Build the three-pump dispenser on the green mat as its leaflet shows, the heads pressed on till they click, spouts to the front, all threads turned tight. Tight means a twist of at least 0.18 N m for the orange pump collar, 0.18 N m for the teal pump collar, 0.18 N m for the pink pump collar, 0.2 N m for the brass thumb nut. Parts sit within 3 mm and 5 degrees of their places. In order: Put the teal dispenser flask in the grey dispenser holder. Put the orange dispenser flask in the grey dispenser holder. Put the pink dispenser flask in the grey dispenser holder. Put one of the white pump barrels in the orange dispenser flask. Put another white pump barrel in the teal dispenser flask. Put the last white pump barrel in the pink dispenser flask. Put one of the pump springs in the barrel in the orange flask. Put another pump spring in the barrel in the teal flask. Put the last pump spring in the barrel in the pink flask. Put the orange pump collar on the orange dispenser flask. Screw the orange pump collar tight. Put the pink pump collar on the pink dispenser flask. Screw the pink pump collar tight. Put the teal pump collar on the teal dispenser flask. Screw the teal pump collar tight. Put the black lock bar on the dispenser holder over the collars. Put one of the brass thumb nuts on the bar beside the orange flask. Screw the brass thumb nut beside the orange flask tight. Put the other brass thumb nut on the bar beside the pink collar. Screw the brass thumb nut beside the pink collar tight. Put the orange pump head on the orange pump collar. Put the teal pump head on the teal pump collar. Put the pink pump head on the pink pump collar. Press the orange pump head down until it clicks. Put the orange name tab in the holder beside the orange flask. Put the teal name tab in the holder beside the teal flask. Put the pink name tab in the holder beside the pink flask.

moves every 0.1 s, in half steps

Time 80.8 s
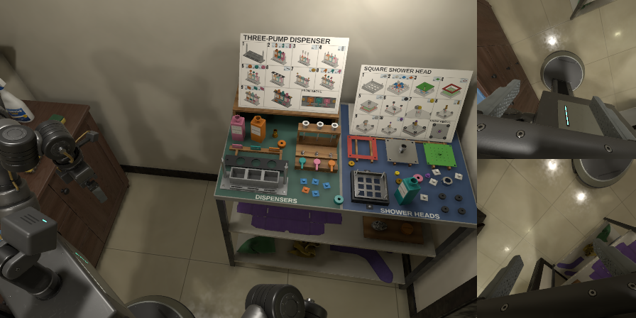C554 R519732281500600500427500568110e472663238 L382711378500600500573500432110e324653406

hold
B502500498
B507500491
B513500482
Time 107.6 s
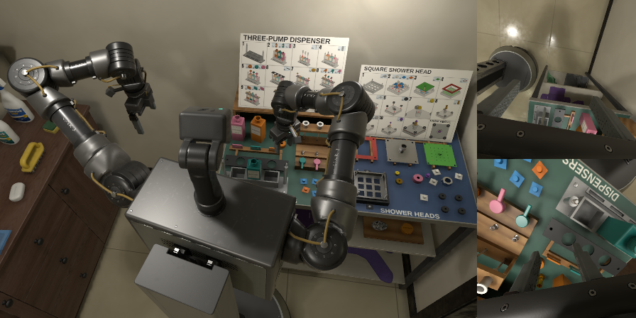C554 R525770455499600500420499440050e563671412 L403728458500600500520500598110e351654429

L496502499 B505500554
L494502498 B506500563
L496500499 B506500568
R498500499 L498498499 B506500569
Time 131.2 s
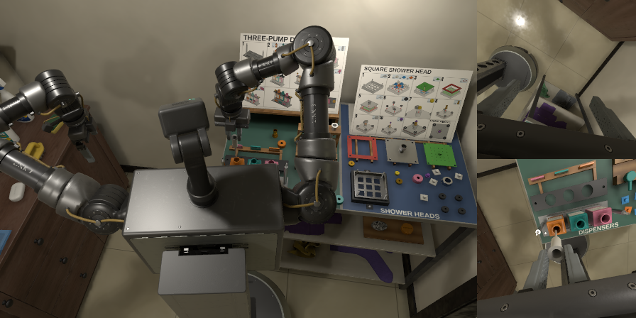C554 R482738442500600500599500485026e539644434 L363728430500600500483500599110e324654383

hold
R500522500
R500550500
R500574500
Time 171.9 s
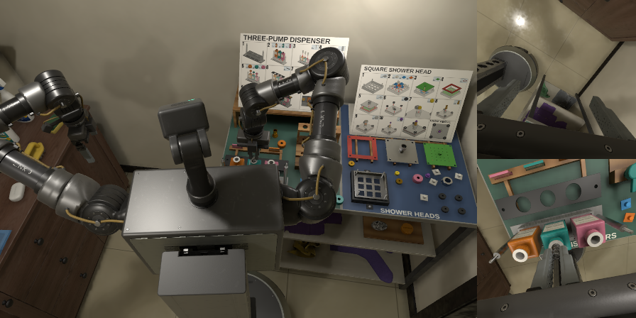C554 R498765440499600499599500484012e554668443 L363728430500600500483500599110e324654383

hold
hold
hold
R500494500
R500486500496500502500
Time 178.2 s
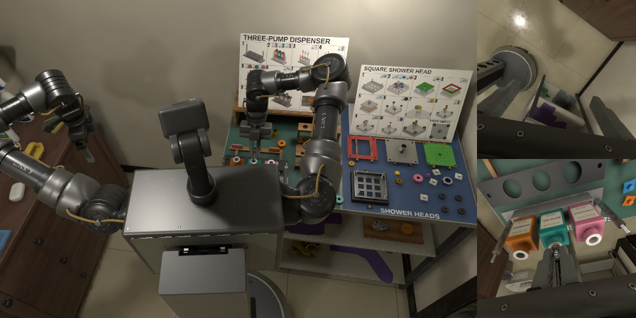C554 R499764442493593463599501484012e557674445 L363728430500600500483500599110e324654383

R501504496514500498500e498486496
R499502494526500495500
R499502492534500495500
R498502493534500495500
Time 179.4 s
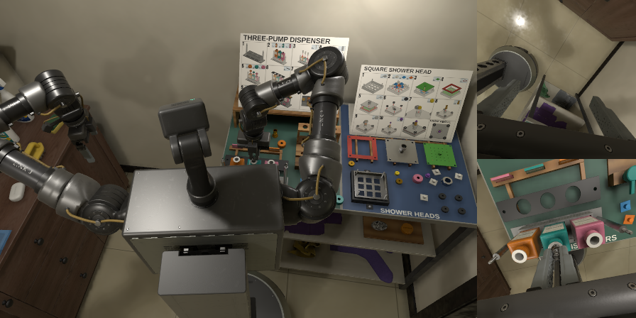C554 R499765440500600500599500484012e553667443 L363728430500600500483500599110e324654383

R498494499
R498486499496500502500
R499488502489500502500
R499496502480500503500
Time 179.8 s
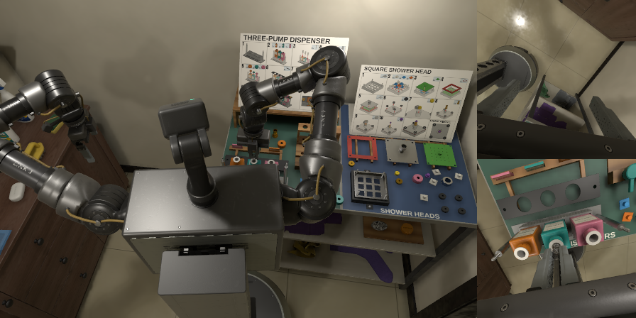C554 R498763440499600495599500484012e554667443 L363728430500600500483500599110e324654383

R499500502474500505500
R499502504468500506500
R499500504466500505500
R500500503469500504500
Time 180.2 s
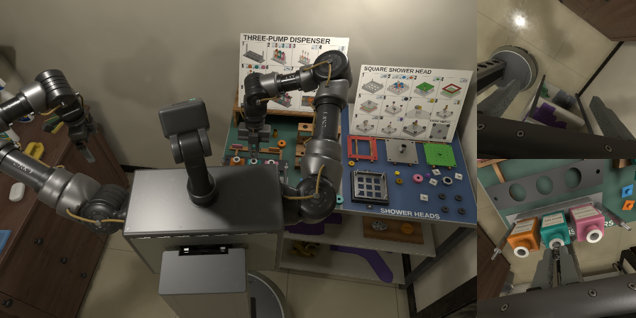C554 R498763441495596472599501484012e557671444 L363728430500600500483500599110e324654383

R499500502478500503500
R499498502485500504500
hold
hold
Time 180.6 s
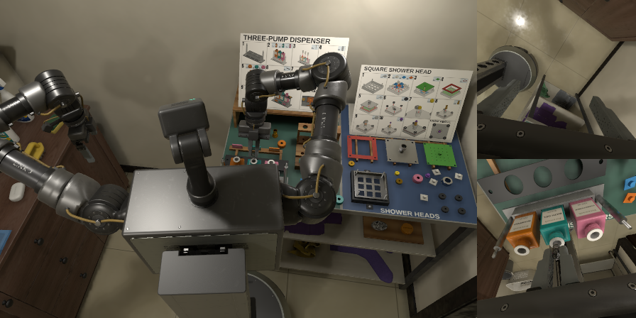C554 R498763441493593463599501484012e556673444 L363728430500600500483500599110e324654383

hold
R501504498
R500506500
R500506503
R502502504
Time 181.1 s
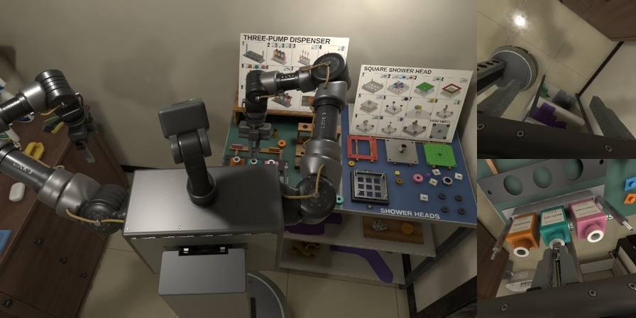C554 R498764441493593463599501484012e556674444 L363728430500600500483500599110e324654383

R502502504
R502500504
R500500503
R500500503
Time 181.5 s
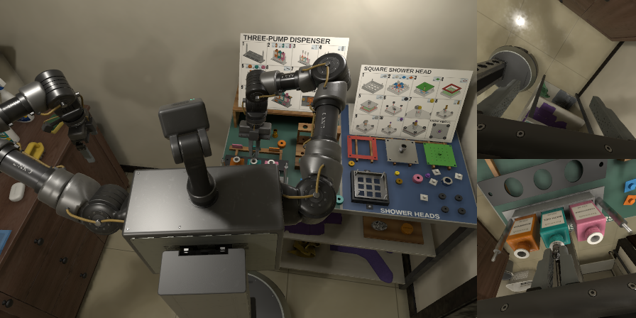C554 R498764442493593463599501484012e556674445 L363728430500600500483500599110e324654383

R500502503
R500504500501500498500
R500504497512500497500
R499502494526500495500
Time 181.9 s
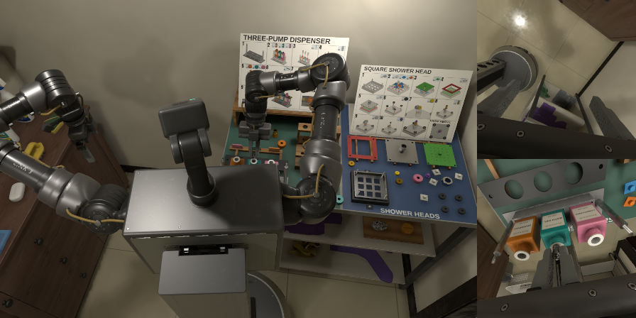C554 R498765442494594467599500484012e556674445 L363728430500600500483500599110e324654383

R499502492534500495500e502476494
R499502492535500496500
R499504492534500495500
R500504493529500494500
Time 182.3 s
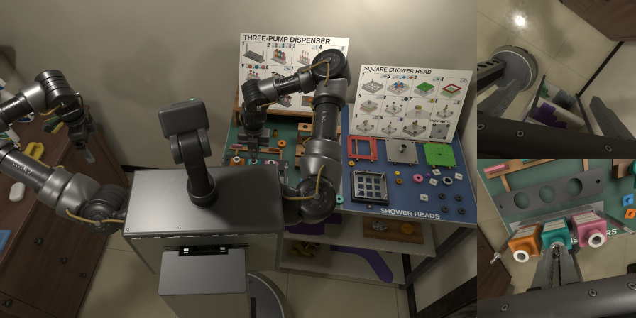C554 R498765440498600491599501484012e555669444 L363728430500600500483500599110e324654383

R500502497518500496500
R500502500507500498500
hold
hold
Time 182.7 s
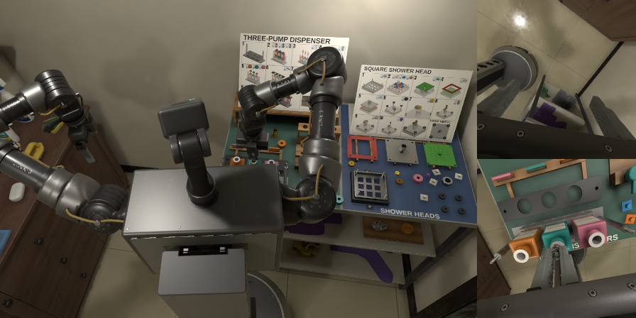C554 R498765440500600500599500484012e552668444 L363728430500600500483500599110e324654383

R503494500
R504486498497500500500
R503488500489500502500
R502496501480500503500
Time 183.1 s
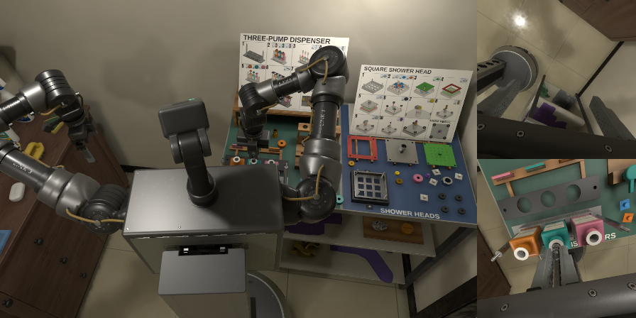C554 R498763440499600497599500484012e554667443 L363728430500600500483500599110e324654383

R502500501474500505500
R500500503468500506500
R500500503468500506500
R500500500471500506500
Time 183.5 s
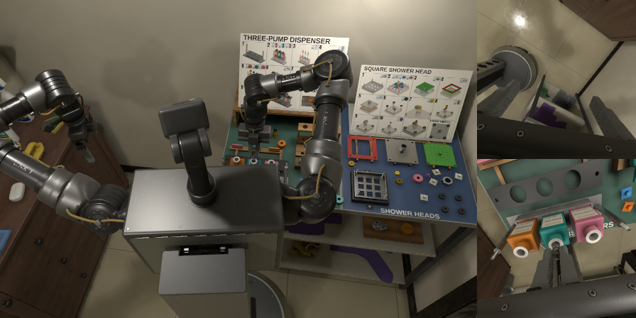C554 R498763440495597475599501484012e557671444 L363728430500600500483500599110e324654383

R500500500478500503500
R500500500484500501500
R500500500492500501500
hold
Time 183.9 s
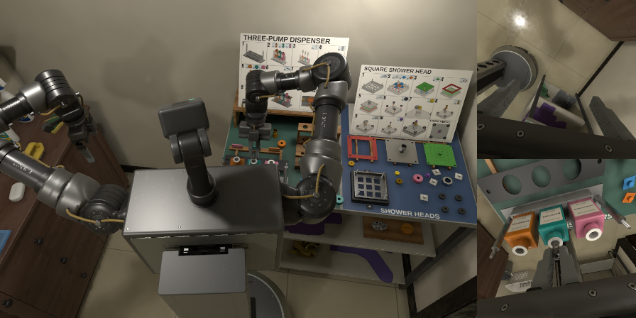C554 R498763440493593463599501484012e557674444 L363728430500600500483500599110e324654383

hold
hold
R500502500
R500506500
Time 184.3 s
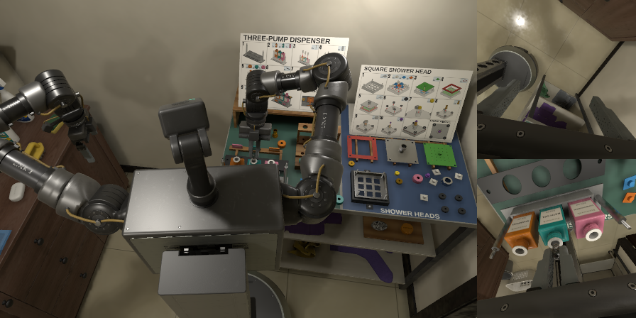C554 R498763441493593463599501484012e557674444 L363728430500600500483500599110e324654383

hold
R500502503
R501500506
R501500506
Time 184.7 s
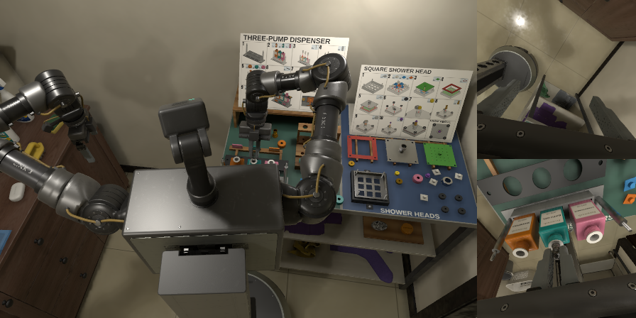C554 R498764441493593463599501484012e557674445 L363728430500600500483500599110e324654383

hold
R500502503
Re496494499
R501504498503498500500
